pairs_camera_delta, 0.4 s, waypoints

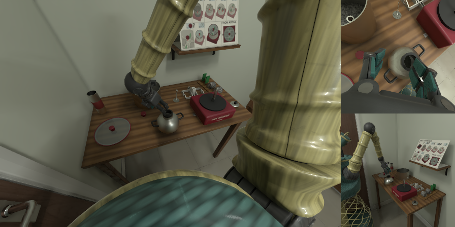R -64 -37 631, 27 34 90, 83 40 -39, 72. Camera 602, 0 -69 -72

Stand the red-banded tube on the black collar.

position x=-140 y=-42 z=+15 rotation rx=-9.1 ry=-4.4 rz=+4.6 grip=+13
